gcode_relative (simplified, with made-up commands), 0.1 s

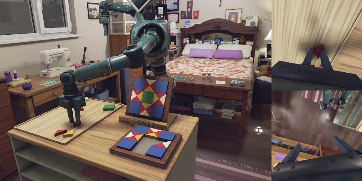R 343 -330 380, 0 0 -100, 0 100 0, 110. L 440 505 30, 0 0 -100, -91 42 0, 27. Base. Camera 181 1415 461, -3 -95 -31, -100 4 -3

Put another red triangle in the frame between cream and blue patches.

T2 G91 G1 X0.0 Y0.0 Z10.0 A0.0 B0.0 C0.0 S20.9
